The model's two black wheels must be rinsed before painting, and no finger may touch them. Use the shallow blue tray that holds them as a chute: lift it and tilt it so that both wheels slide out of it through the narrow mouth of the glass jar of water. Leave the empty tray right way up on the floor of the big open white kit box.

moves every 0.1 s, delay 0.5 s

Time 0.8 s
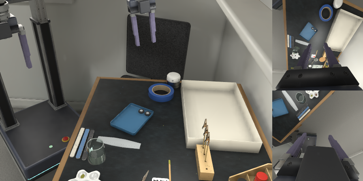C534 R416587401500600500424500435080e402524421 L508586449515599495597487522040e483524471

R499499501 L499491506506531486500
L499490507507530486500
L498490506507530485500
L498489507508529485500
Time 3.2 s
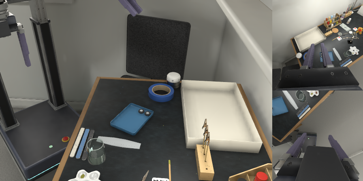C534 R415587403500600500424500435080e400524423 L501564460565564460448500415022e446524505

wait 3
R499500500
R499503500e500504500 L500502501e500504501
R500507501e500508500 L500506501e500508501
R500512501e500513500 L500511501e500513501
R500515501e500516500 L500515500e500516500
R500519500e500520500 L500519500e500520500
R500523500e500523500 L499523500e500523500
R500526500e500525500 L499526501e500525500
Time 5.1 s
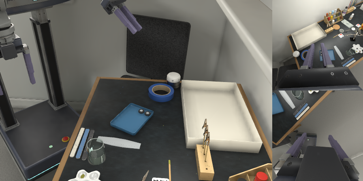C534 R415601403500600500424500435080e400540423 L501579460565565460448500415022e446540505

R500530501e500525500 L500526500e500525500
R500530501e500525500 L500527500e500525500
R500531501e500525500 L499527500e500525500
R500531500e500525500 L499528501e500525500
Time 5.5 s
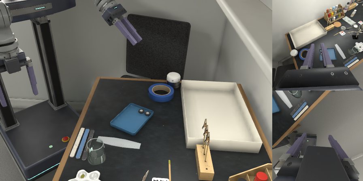C534 R415612403500600500424500435080e400550423 L501591460564566461448500415022e447550505

R500531500e500525500 L499528501e500525500
R500532500e500525500 L500528501e501525500
R500530500e500525500 L500526500e500525500
R500530501e500525500 L500526500e500525500
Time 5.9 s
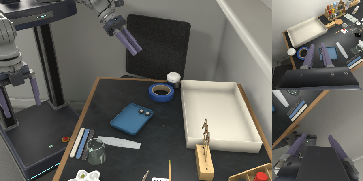C534 R415622403500600500424500435080e400560423 L501601460565566461448500415022e447560505

R499530501e500525500 L500526500e500525500
R499530501e500525500 L500527501e500525500
R500531500e500525500 L500528501e501525500
R500531500e500525500 L500528501e500525500
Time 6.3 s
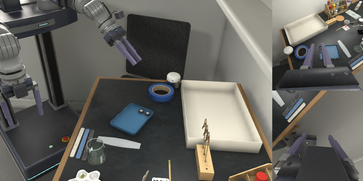C534 R415632403500600500424500435080e400570423 L501611460564566461448500415022e446570505

R500531500e500525500 L500528500e501525499
R500530500e500525500 L500526500e500525500
R500530500e500525500 L499526500e500525500
R500531500e500525500 L499527500e500525500
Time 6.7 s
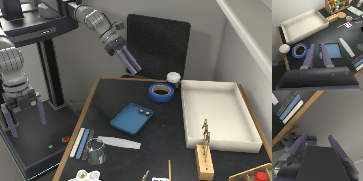C534 R415641403500600500424500435080e400580423 L501620460564566461448500415022e446580505

R500531501e500525500 L500528500e500525500
R500530501e500525500 L500527501e501525500
R500531501e500525500 L500527501e500525500
R499530500e500525500 L500526501e500525501
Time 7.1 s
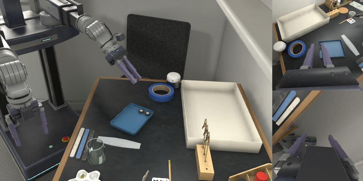C534 R415653403500600500424500435080e400590423 L501631460564566461448500414022e447590505

R499528500e500525500 L500524500e499525500
R500524500e500525500 L500521500e498525502
R500519500e500520500 L499516500e498520501
R500512500e500513500 L499511500e499513501
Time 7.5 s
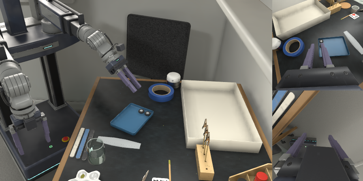C534 R415661403500600500424500435080e400600423 L501640460564566461448500415022e447600505

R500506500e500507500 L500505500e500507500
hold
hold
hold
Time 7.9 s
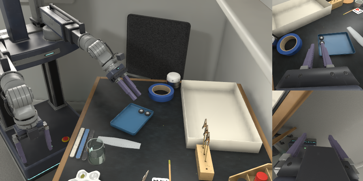C534 R415672403500600500424500435080e400610423 L501650460565565460448500415022e446610505

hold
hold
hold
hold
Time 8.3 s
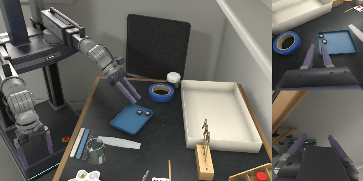C534 R415676403500600500424500435080e400613423 L501654460565564460448500415022e446613505

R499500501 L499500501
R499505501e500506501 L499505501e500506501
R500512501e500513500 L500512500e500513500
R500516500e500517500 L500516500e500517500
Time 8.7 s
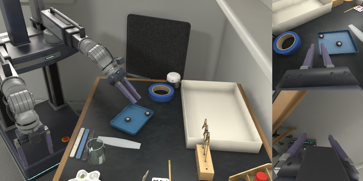C534 R415676403500600500424500435080e400613423 L501654460565564460448500415022e446613505

R500513500e500514500 L500513500e500514500
hold
hold
hold
hold
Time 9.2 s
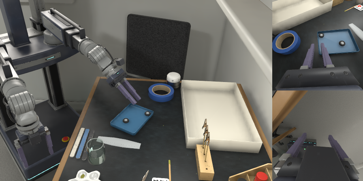C534 R415678403500600500424500435080e400615423 L501656460565564460448500415022e446615505

hold
L500499500500500500478
hold
hold
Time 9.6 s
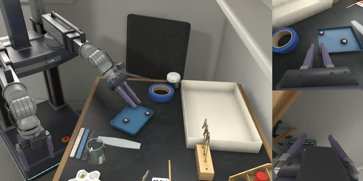C534 R415682403500600500424500435080e400619423 L501659460565564460448500414022e446619505

hold
hold
hold
hold
hold
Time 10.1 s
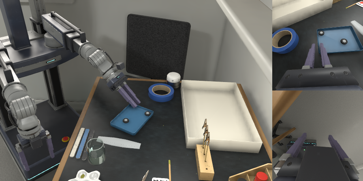C534 R415682403500600500424500435080e400619423 L501659460565564460448500415012e446619505

R500497500 L500497501
R500492500e500493500 L500492501e500493501
R500484500e500485500 L500483501e500485501
R500475500e500479500 L500475500e499479501
R500469501e500475500 L499468500e498475502
R500466501e500475500 L499466500e497475502
R500467501e500475500 L499468500e498475502
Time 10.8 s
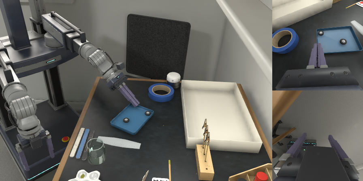C534 R415681403500600500424500435080e400619423 L501659460565564460448500415002e446619505

R500468500e500475500 L500470500e500475501
R500467500e500475500 L500471500e500475501
R500470500e500475500 L500473501e501475500
R500476500e500477500 L500479501e502477499
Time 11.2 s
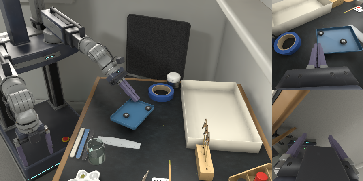C534 R415674403500600500424500435080e400611423 L501652460566564460448500415002e446611505

hold
hold
hold
hold
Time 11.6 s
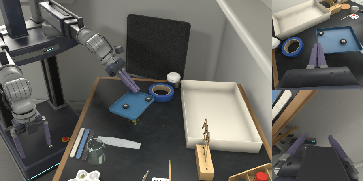C534 R415664403500600500424500435080e400601423 L501641460566563460448500415002e445601506

R499499501
hold
L499499499498499501500
L498500497496498504500
